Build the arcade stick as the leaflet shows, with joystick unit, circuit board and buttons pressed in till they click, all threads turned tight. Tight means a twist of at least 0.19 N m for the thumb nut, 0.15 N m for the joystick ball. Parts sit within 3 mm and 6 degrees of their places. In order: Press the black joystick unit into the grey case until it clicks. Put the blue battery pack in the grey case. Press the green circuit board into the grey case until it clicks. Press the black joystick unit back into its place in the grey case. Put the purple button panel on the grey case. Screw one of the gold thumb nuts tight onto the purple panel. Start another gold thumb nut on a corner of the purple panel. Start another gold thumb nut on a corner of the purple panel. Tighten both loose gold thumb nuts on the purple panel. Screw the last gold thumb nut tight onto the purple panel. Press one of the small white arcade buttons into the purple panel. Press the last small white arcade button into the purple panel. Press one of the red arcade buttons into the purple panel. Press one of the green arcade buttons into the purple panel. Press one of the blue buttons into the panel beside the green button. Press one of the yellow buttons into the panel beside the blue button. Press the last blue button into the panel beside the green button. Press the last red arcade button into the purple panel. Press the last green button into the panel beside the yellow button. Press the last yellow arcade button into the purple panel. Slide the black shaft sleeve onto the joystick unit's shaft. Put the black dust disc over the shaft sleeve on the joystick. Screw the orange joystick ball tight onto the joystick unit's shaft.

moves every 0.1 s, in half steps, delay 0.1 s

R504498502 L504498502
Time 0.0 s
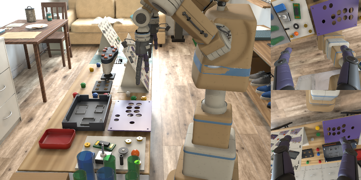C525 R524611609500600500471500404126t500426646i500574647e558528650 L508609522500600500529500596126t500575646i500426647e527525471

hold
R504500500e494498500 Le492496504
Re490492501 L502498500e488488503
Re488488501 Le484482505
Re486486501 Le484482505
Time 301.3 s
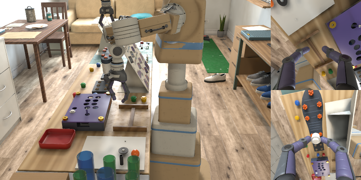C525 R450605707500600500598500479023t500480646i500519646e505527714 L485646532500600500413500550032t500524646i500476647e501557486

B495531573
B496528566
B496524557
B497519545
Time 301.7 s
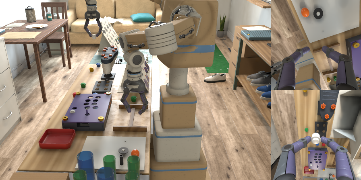C525 R437605675500600500600500496023t500480646i500519646e491527695 L501646509500600500406500534032t500524646i500476647e522557470

B498513531
B499507516
B501505511
B503508519
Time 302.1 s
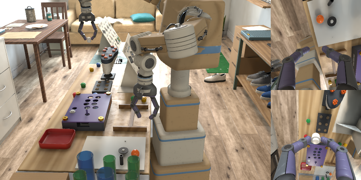C525 R432605661500600500600500504023t500480646i500519646e483527683 L509645501500600500404500527032t500524646i500476647e536557461

B505515534
B507521548
B508526560
B509530568
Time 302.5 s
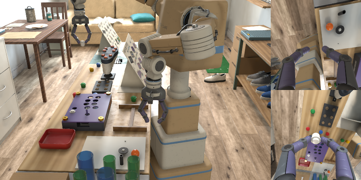C525 R423606635500600500598500517023t500480646i500519646e471527662 L521645486500600500401500513032t500524646i500476647e554557450

B509532572
B509531571
B509529567
B508525557
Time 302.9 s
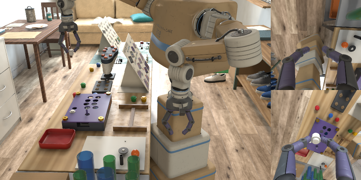C525 R418605597500600500594500535023t500480646i500519646e461527637 L541646469500600500400500495032t500524646i500476647e576557441

B506520547
B504514532
B502507515
hold
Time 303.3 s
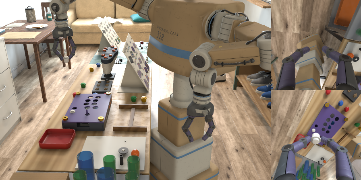C525 R418605573500600500589500546023t500480646i500519646e455527615 L555646460500600500401500483032t500524646i500476647e596557436

hold
hold
hold
hold
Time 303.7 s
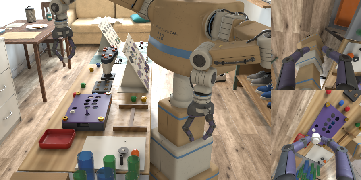C525 R417605573500600500589500546023t500480646i500519646e455527613 L555645461500600500401500483032t500524646i500476647e597557435

hold
hold
R504518502498500500500
R504538500496500498500
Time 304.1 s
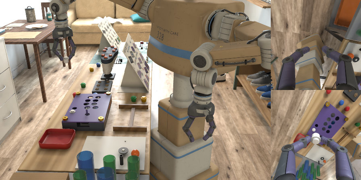C525 R417606573500600500589500546023t500480646i500519646e455527613 L555645460500600500401500483032t500524646i500476647e597557435

R506558498494500498500
R506568496492500498500
R506582496490500495500
R508594494490500495500
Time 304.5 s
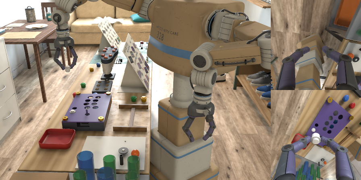C525 R418621571503600495589500546023t500480646i500519646e450536617 L555645460500600500401500483032t500524646i500476647e597557435

R508602494490500495500
R508600492488500495500
R508598492488500495500
R508590494490502497500
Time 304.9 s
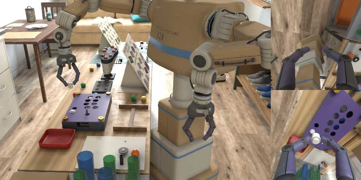C525 R420640569506599489589499546023t500480646i500519646e447546618 L555645460500600500401500483032t500524646i500476647e597557435

R506578496490502497500
R506566498492500498500
R504552498494500500500
R504536498496500500500
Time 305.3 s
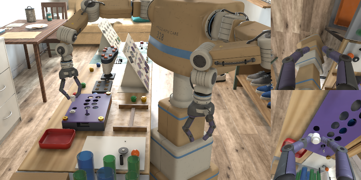C525 R421656568509598484589500546023t500480646i500519646e446558618 L555645460500600500401500483032t500524646i500476647e597557435

R504518500496500500500
hold
R502498502
hold
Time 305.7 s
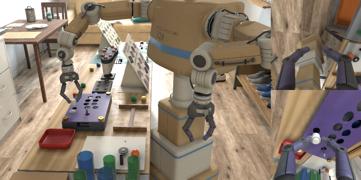C525 R421660568509598482589500545023t500480646i500519646e446562618 L555645460500600500401500483032t500524646i500476647e597557435

R502500502
R502508506504500504500
R501518512506500506500
R501518510
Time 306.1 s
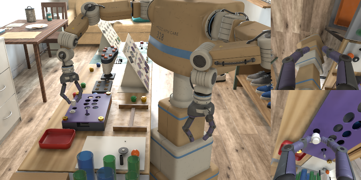C525 R421662568507598484589501546023t500480646i500519646e446563618 L555645460500600500401500483032t500524646i500476647e597557435

R502514506
R502512504502500500500
R502512504
R502510502
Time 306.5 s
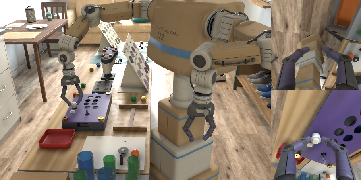C525 R421666569506599485589501545023t500480646i500519646e446565616 L555645460500600500401500483032t500524646i500476647e597557435

R502508502
R502504502
hold
hold
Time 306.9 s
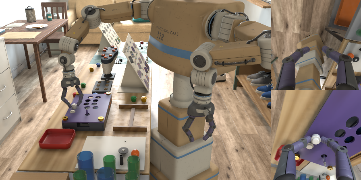C525 R421667569506599485589501546023t500480646i500519646e446566615 L555645460500600500401500483032t500524646i500476647e597557435

R502484504
R502470504
R502462502
R502462502
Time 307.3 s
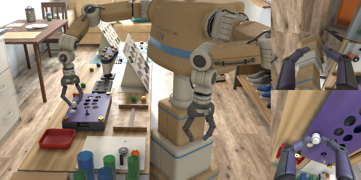C525 R421663569506599485589501545023t500480646i500519646e446564617 L555645460500600500401500483032t500524646i500476647e597557435

R502476504496500498500
R500490504494500494500
R500498504494500496500
hold
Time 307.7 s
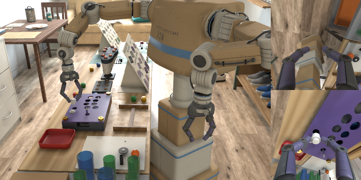C525 R421660569508598483589500545023t500480646i500519646e446562619 L555645460500600500401500483032t500524646i500476647e597557435

hold
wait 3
R504498500
Rt500509497i500488497
hold
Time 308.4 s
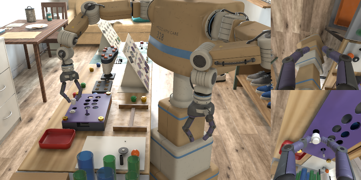C525 R421660569508598482589501545023t500480646i500519646e446562620 L555645460500600500401500483032t500524646i500476647e597557435

hold
R502510502504500502500
R504520500508500506500
R504520500
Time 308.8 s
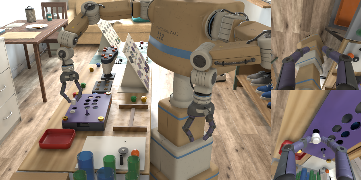C525 R421661569508598483589501545023t500480646i500519647e446562619 L555645460500600500401500483032t500524646i500476647e597557435

R502514500
R502512502
R502510502
R502510504
